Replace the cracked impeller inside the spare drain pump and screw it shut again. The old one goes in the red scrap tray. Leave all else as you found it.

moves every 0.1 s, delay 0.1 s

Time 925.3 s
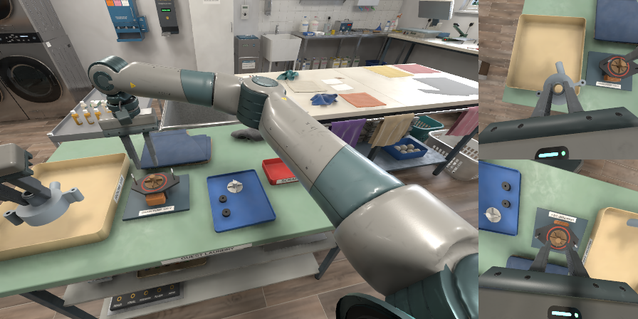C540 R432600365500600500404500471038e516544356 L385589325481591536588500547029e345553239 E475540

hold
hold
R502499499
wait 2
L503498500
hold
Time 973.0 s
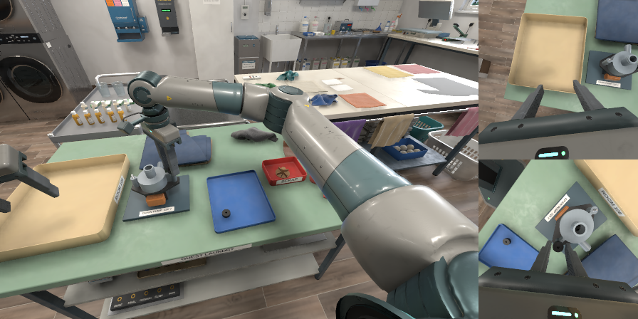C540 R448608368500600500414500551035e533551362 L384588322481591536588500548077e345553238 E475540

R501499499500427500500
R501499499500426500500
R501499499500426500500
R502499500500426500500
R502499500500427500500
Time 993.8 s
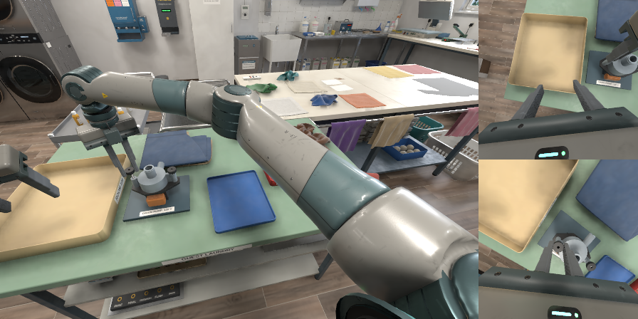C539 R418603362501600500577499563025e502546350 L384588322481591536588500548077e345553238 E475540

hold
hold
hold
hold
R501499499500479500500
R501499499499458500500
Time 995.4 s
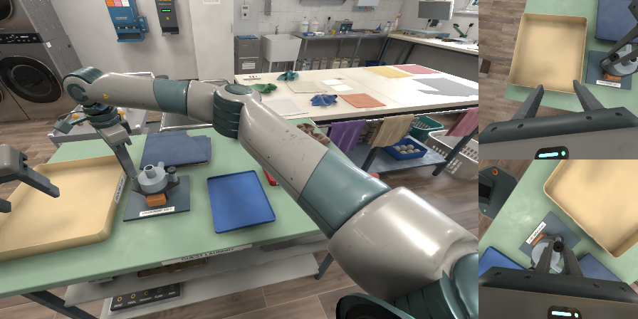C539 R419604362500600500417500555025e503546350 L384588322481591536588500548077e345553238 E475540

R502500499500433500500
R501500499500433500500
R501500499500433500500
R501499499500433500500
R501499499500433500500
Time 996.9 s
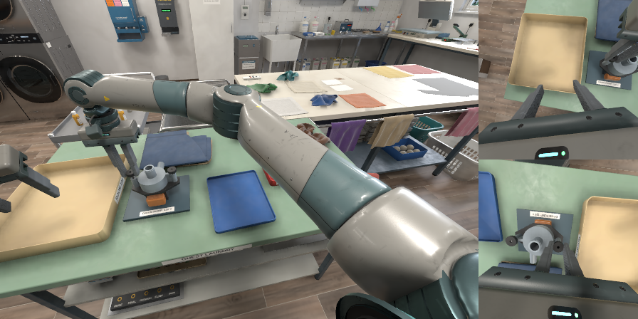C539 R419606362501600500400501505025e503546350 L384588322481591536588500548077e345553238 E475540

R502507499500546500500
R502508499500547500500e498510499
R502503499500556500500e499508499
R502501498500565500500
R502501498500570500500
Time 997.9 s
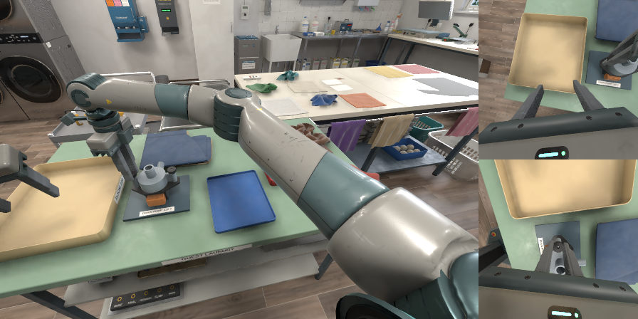C540 R419607362500600500525500597025e503548350 L384588322481591536588500548077e345553238 E475540

R501500498500571500500
R501500498500571500500
R501500498500571500500
R501500498500571500500
R501500498500572500500
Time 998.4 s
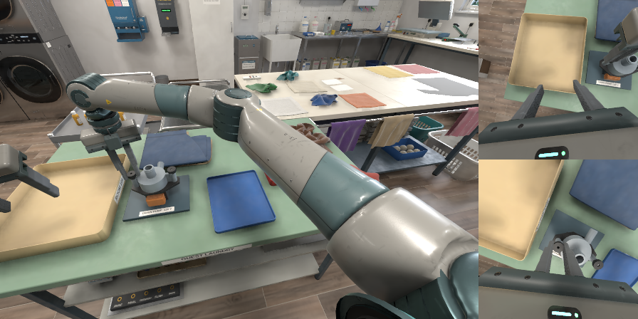C540 R418607362500600500595500531024e502548350 L384588322481591536588500548077e345553238 E475540

R501500498501572500500e496507498
R501500498501572500500
R501500498501571500500
R501500498500571500500
R501500498500571500500
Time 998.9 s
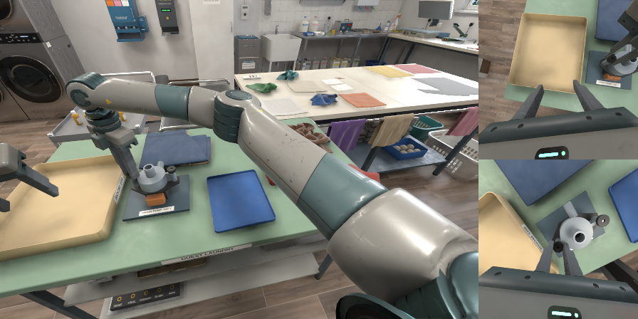C540 R419607362500600500576500435024e503549350 L384587322481591536588500548077e345553238 E475540

R501500498500568500500
R501500498500549500500
R501500498500527500500
hold
R501500498500503500500
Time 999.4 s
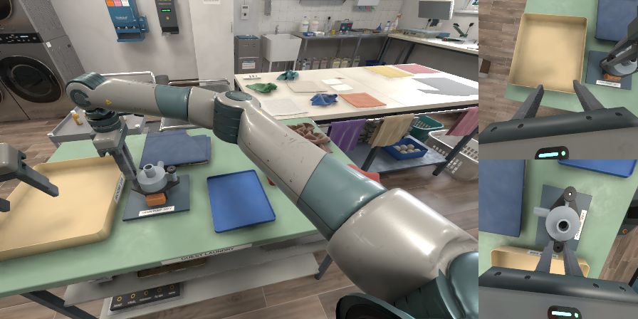C540 R419607362500600500524500403024e502549350 L384587322481591536588500548077e345553238 E475540

hold
hold
hold
R501500498500477500511
R501500498499454500500
R501499499499435500500
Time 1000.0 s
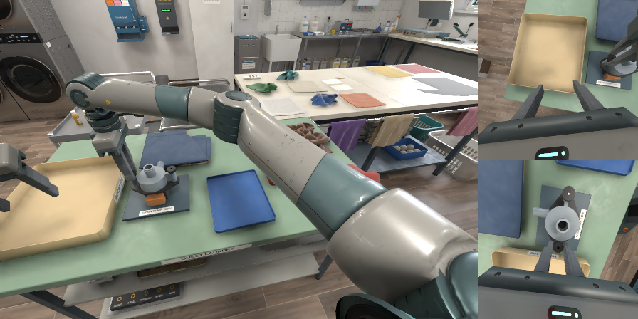C540 R419607362500600501534500406035e502549350 L384587322481591536588500548077e345553238 E475540

R501498500499429500500
R501498500500428500500
R502499500500427500500
R502499499500427500500
R502499499500427500500
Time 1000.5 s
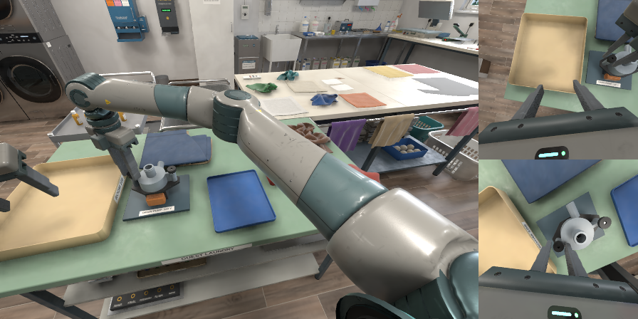C539 R418607362501600500597499477035e502549350 L384587322481591536588500548077e345553238 E475540

R502498499500427501500
R502498500499427501500
R502499500499427500500
R501499499500427500500
R501499499500427500500
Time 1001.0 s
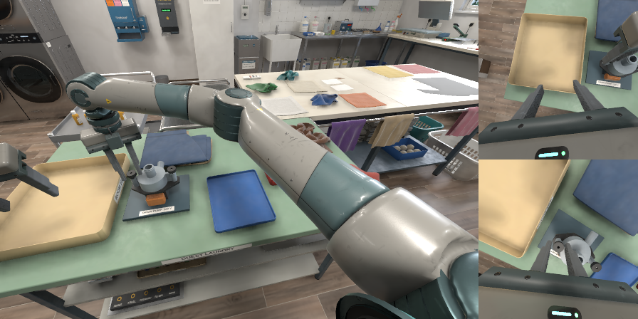C540 R419607362501600500570500572035e502548350 L384587322481591536588500548077e345553238 E475540

R501499499500427500500
R501499499500426500500
R501499499499426500500
R502499499499427500500
R502499499499427500500
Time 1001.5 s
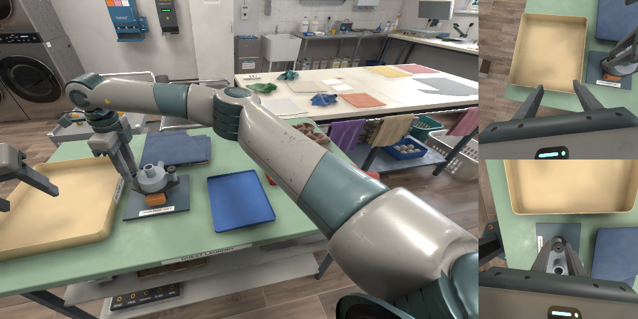C539 R418607361501600500474500596035e502547350 L384587322481591536588500548077e345553238 E475540

R502499500500427500500
R502498500500427500500
R501498500500427500500
R501499499499427500500
R501499499499427500500
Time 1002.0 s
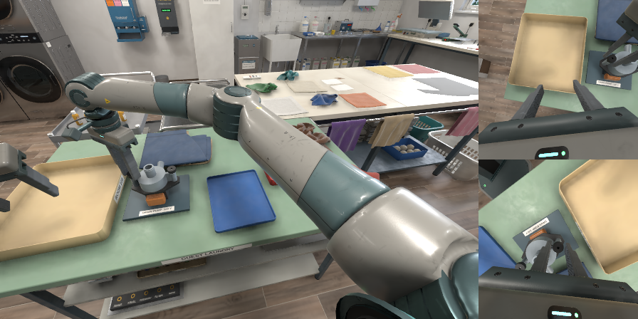C539 R418607362501600500404501527035e502547350 L384587322481591536588500548077e345553238 E475540

R502499499500427500500
R502499499500427500500
R502499499500427500500
R502499499500427500500
R501499499500434500465
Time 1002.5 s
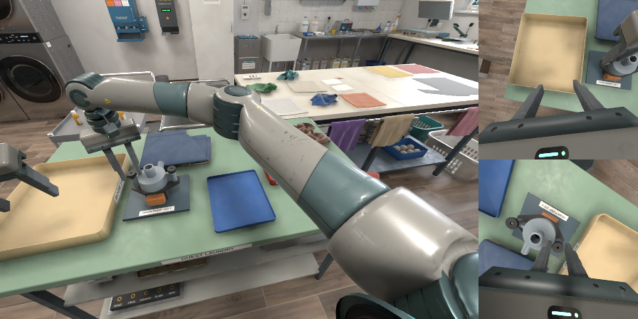C539 R418607362501600500428501431035e503546350 L384587322481591536588500548077e345553238 E475540

R501498500500472500500
R501498500500517500500
R501499498500552500500
R501499498500567500500
R501499498500572500500
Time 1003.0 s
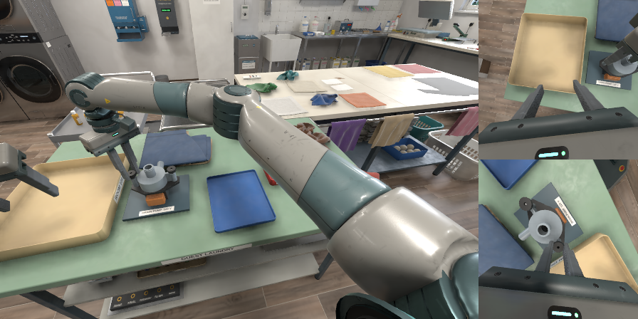C540 R418607362501600500432501427024e503546350 L384587322481591536588500548077e345553238 E475540

R501499498500573500500
R501499498501574500500
R501499498501574500500e496505498
R501499498501574500500
R501499498500574500500
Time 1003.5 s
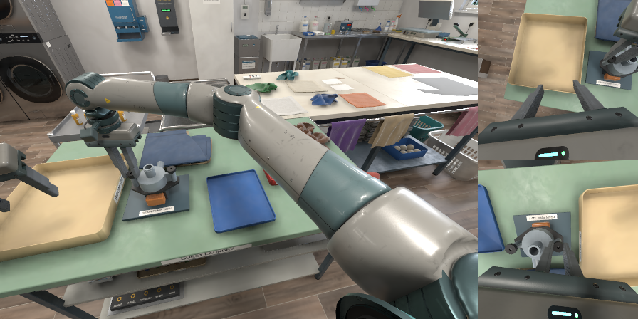C540 R418607362501600500402501521024e502547350 L384587322481591536588500548077e345553238 E475540

R501499498500574500500
R501499498500574500500
R501499498500574500500
R501499498500574500500
R501499498501573500500
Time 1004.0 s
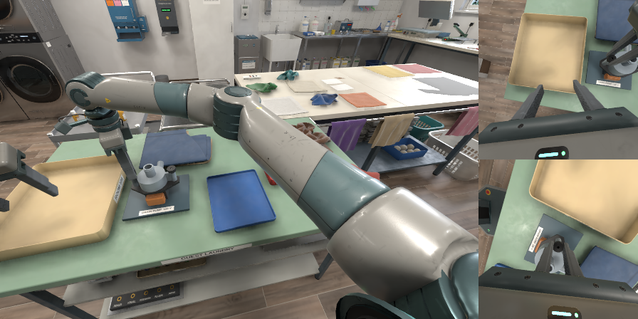C540 R419607362501600500469500595024e503547350 L384587322481591536588500548077e345552238 E475540

R500499498501573500500
R500499498501574500500
R500499498501574500500
R500499498501574501500
R501499498501574501500e499506500
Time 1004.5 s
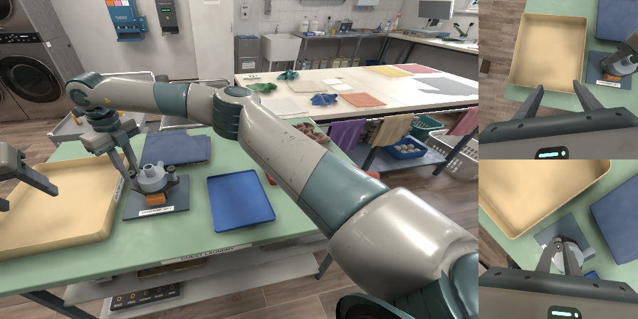C540 R419607362501600500566500575024e502547350 L384587322480591536588500548077e345552238 E475540

R501499499501574500500
R501499499501574500500
R501499499501574500500
R501499499501574500500
R501499499501574500500
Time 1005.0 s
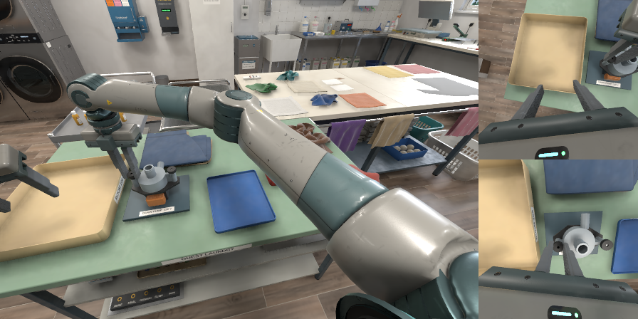C540 R419608362500600500598500481024e503549350 L384587322480591536588500548077e345553238 E475540

R501499499500574500500
R501499499500574500500
R501499498500569500500
R501499498500550500500
R501499498500528500500
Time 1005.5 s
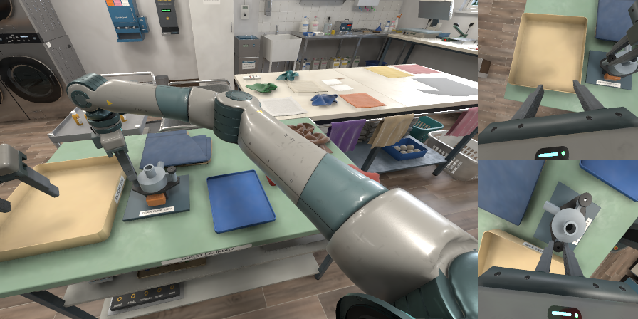C540 R419608362500600500536500407024e503549350 L384587322481591536588500548077e345553238 E475540

hold
hold
hold
hold
R501499498500477500511
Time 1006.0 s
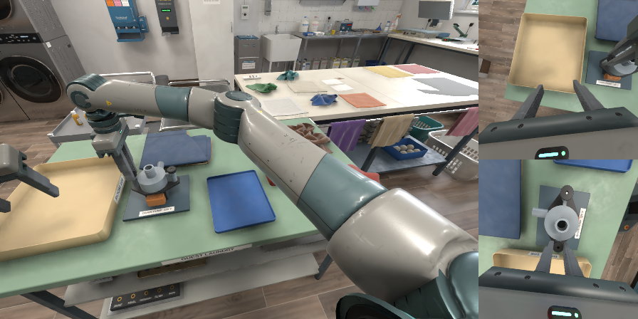C540 R418608362500600501520501402024e503549350 L384587322481591536588500548077e345553238 E475540

R501499498499453500500
R501499498499435500500
R502499500500429500500
R502499500500427500500
R502498500500427500500
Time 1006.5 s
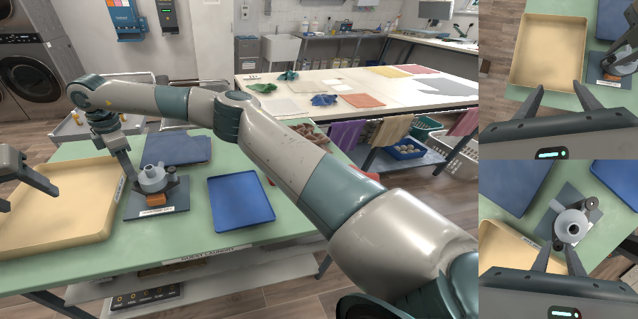C539 R418608361500600500578500438035e503549350 L384587322481591536588500548077e345553238 E475540

R502498500500426500500
R502498499500426500500
R502499499500426500500
R501499499500427500500
R501499500500427500500
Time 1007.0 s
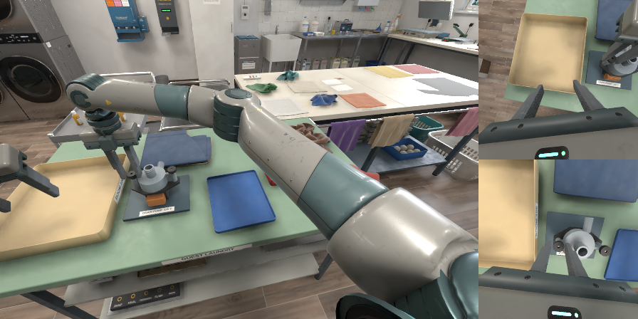C539 R419607361501600500593499536035e503548350 L384587322481591536588500548077e345553238 E475540

R501499500499427500500
R502499499499426500500
R502499499499426500500
R502499499500426500500
R501499500500427500500
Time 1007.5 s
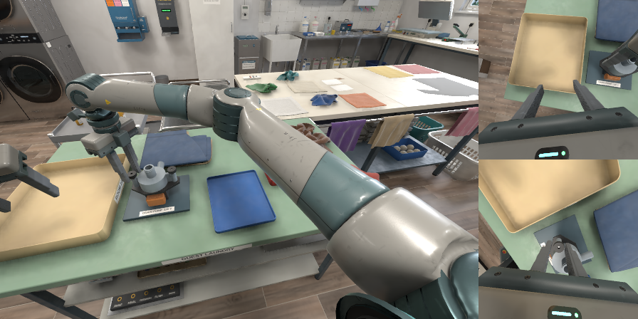C539 R419607361501600500516500599035e502547350 L384587322481591536588500548077e345553238 E475540

R501499500500427500500
R501498499499427500500
R502498499499426500500
R502499499499426500500
R502499500500426500500
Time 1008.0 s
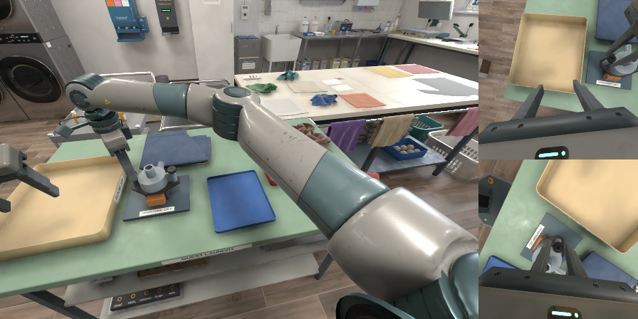C539 R418607361501600500423501564035e502547350 L384587322481591536588500548077e345553238 E475540

R502499500500427500500
R502499499500427500500
R502499499499427500500
R501499499499426500500
R501498499499426500500
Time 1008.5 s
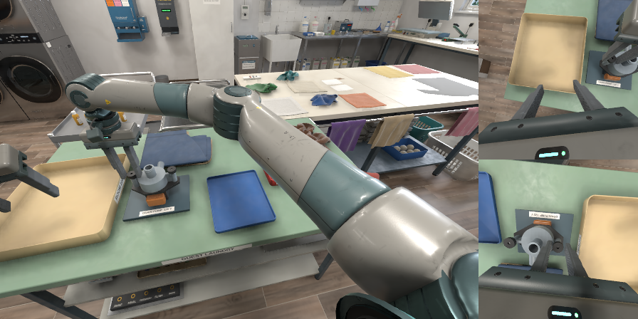C539 R419607362501600500406501466035e503547350 L384587322481591536588500548077e345553238 E475540

R501498499500426500500
R502498499500434500465
R502499499500473500500
R502499500500517500500
R501499498500552500500
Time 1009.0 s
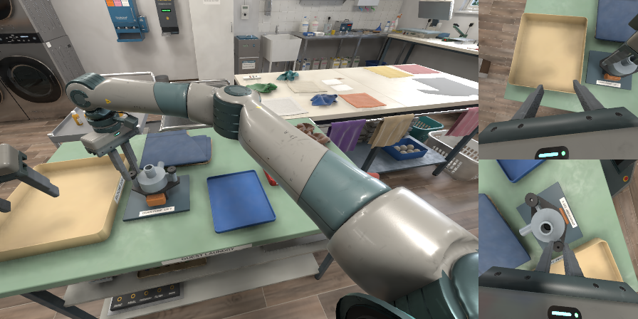C540 R419607362501600500458501409024e503546350 L384587322481591536588500548077e345553238 E475540

R501499498500567500500e498505498
R501499498500572501500
R501499498500573500500
R501499498501574500500
R501499498501574500500
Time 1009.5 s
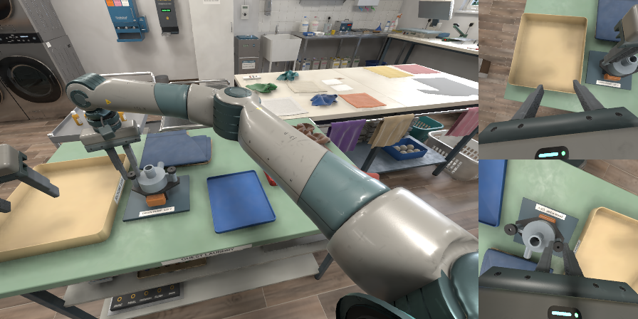C540 R419607362501600500402501479024e503547350 L384588322481591536588500548077e345553238 E475540

R501499498501574500500
R501499498500574500500
R501499498500574500500
R501499498500574500500
R501499498500573500500
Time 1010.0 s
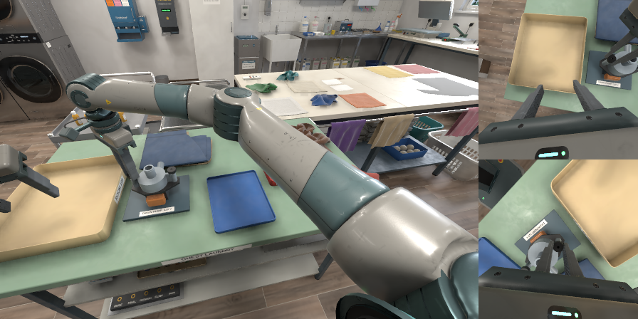C540 R419608362501600500433500574024e503547350 L384588322481591536588500548077e345553238 E475540

R501499498500573500500
R501499498500574500500
R501499498501574500500
R500499498501574500500e498505498
R500499498501574500500
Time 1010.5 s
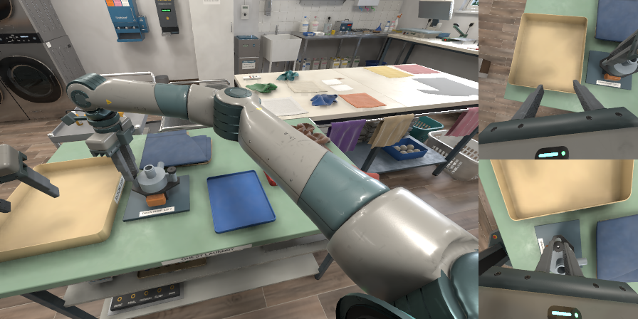C540 R419608362501600500530500595024e503548350 L384588322481591536588500548077e345553238 E475540

R500499498501574500500
R501499498501574500500
R501499499501573500500
R501500499501573500500
R501500499501574500500
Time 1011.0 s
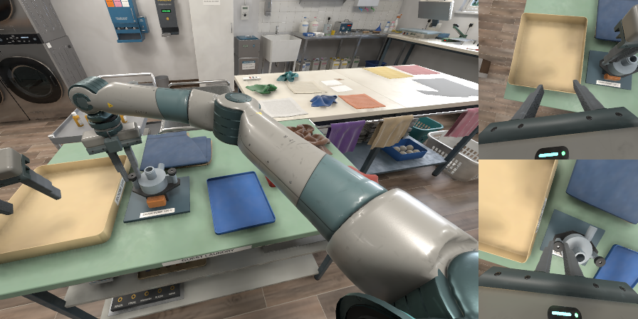C540 R419609362500600499597500523024e503551350 L384590322481591536588500548077e345554237 E475540

R501500499501574500500
R501500499501574500500
R501500499501574500500
R501500498500573500500
R501500498500570500500
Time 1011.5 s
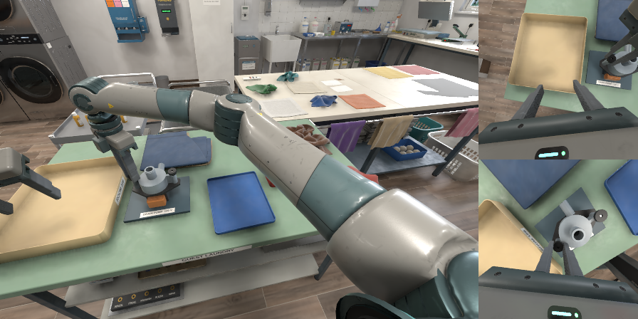C540 R419609362500600500569500427024e503551350 L384589322481591536588500548077e345554238 E475540

R501500498500550500500
R501500498500528500500
hold
hold
hold
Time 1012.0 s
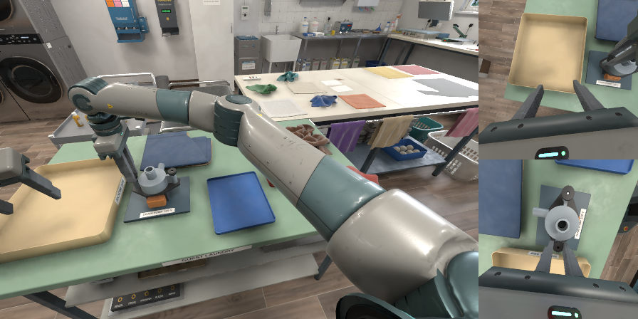C540 R418609362500600500521500402024e502551350 L384589322481591536588500548077e345554238 E475540

hold
R501500498500477500511
R501500498499454500500
R501499499500435500500
R502498500500429500500
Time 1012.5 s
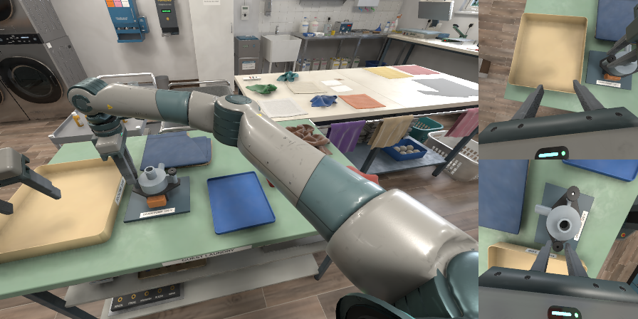C539 R418610361500600500548500412035e502551350 L384589322481591536588500548077e345554238 E475540

R502498500500427500500
R502499500500427500500
R502499500499427500500
R502499499499427500500
R502499499500426500500
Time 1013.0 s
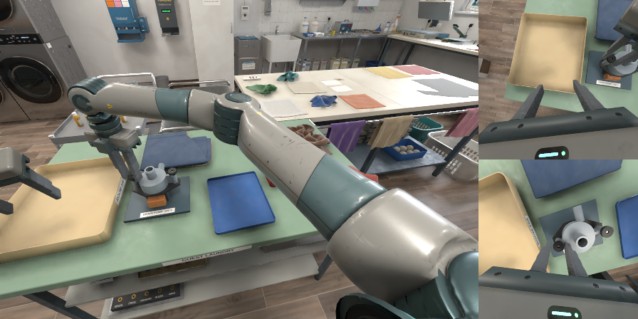C539 R418610362501600500600499495035e503550350 L384589322481591536588500548077e345554238 E475540

R501499499500426500500
R501499500500426500500
R501499500499427500500
R501499500499427501500
R502499499499427501500
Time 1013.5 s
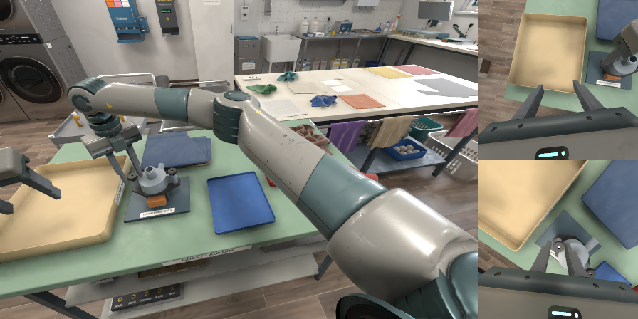C539 R418610362501600500554500584035e502549350 L384589322481591536588500548077e345554238 E475540

R502499499500427501500
R502499499500426500500
R501499499500426500500
R501499499500426500500
R502499499500427500500
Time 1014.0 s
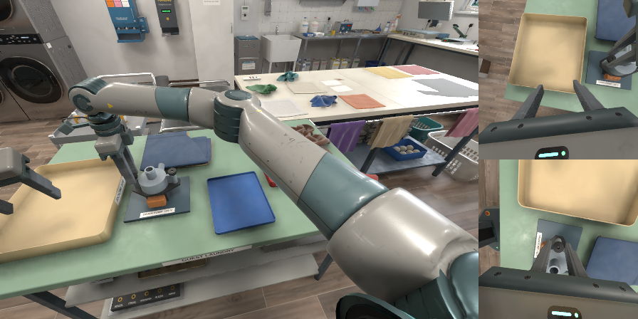C539 R418610361500600500455500589035e503549350 L384589322481591536588500548077e345554238 E475540

R502499500500427500500
R502499500500427500500
R502499499500426500500
R501499499500426500500
R501499499500426500500
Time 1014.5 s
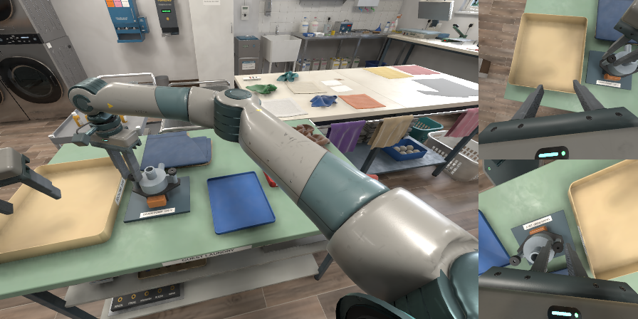C539 R419610362500600500400500507035e503548350 L384589322481591536588500548077e345554238 E475540

R501499500500427500500
R502499499500427500500
R502499499500427500500
R502499499500434500465
R501499499500472500500
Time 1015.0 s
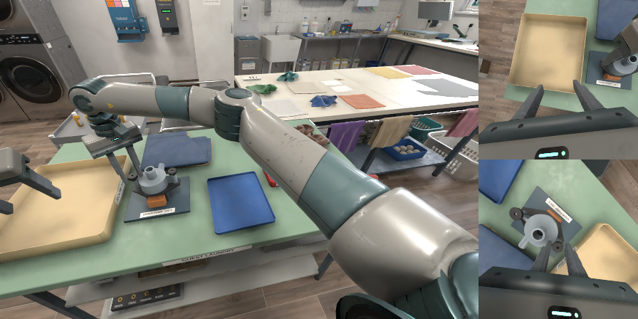C539 R419610362500600500443500418034e503548350 L384589322481591536588500548077e345554238 E475540

R501499498500517500500
R501499498500552500500
R501499498500567500500
R501499499500572500500e496506498
R501499499500573500500 Le500501501
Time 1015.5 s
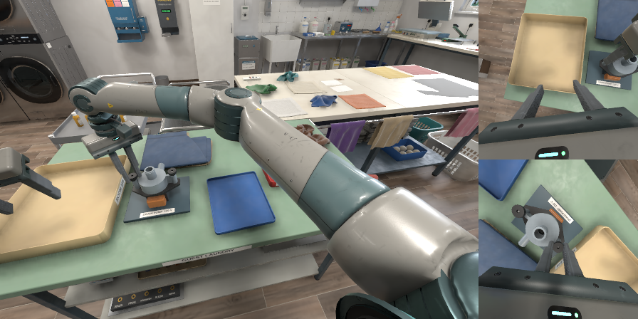C540 R419610362500600500419500442024e503548350 L384589322481591536588500548077e345554237 E475540

R501499499500574500500e497505498
R501499499500574500500 Le500503501
R501499499500574500500
R501499499501574500500
R501500499501574500500
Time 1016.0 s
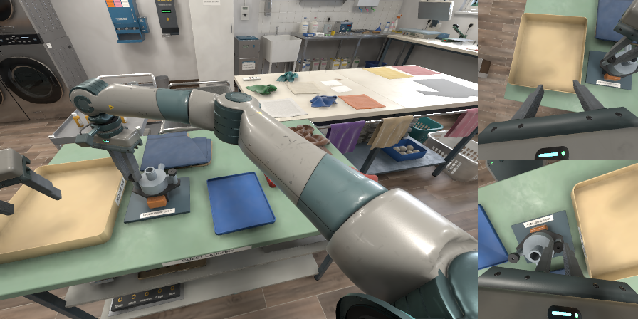C540 R418610362500600500409500541024e503550350 L384590322481591536588500548077e345554237 E475540

R501500498500574500500
R501500498500573500500
R501500498500573500500
R501500498500573500500
R501500498500574500500
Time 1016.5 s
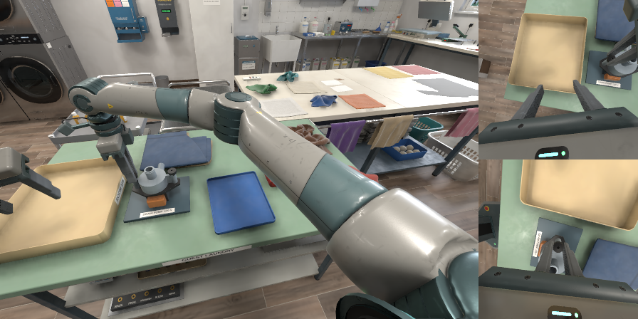C540 R418610362500600500489500599024e503550350 L384589322480591536588500548077e345553237 E475540

R501500498500574500500
R501500498500574500500
R501500498500573500500
R501500498500573500500
R501500498501573500500
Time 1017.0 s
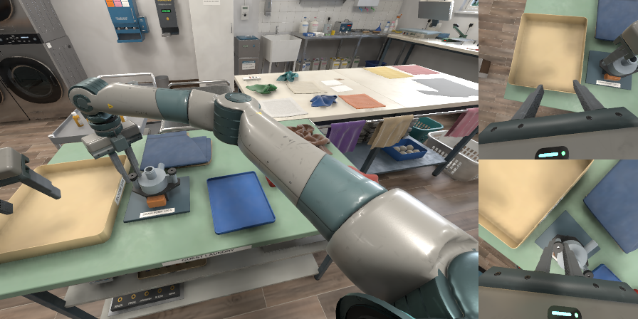C540 R418610362500600500580500560024e502551350 L384589322481591536588500548077e345553237 E475540

R501500498501574500500
R501500498501574500500
R501500498500574500500
R501500498500573500500
R501500498500573500500
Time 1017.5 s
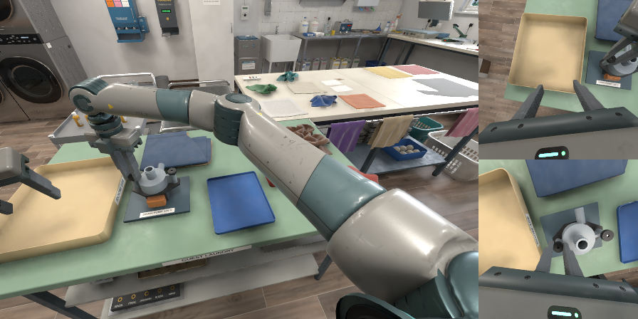C540 R418610362500600500592500461024e503551350 L384589322481591536588500548077e344553237 E475540

R501500498500573500500
R501500498500570500500
R501500498500551500500
hold
R501500498500511500500
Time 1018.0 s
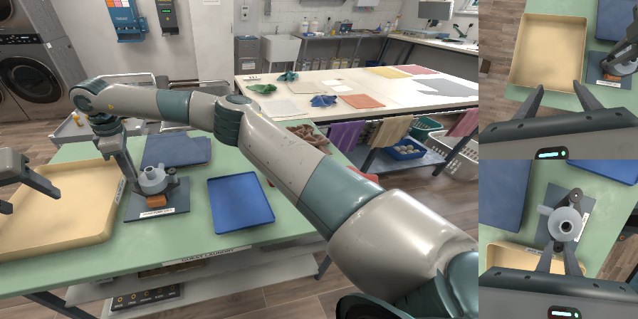C540 R419610362500600500525500403024e503552350 L384589322481591536588500548077e344553237 E475540

hold
hold
hold
R501500498500476500511
R501500498500453500500
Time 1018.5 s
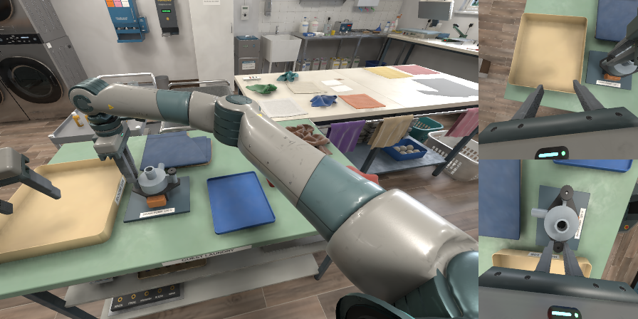C540 R419610362500600500520500402024e503552350 L384589322481591536588500548077e345553237 E475540

R501500498500435500500
R501498500500429500500
R502498500499428500500
R502498500499427500500
R502499499500427500500
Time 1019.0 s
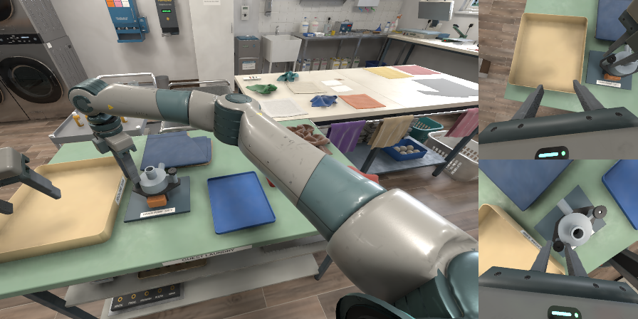C539 R418610362500600500589500455035e503551350 L384589322481591536588500548077e345553238 E475540

R501499499500427500500
R502499499500427500500
R501499500500427500500
R502499500500427500500
R502499500500427500500
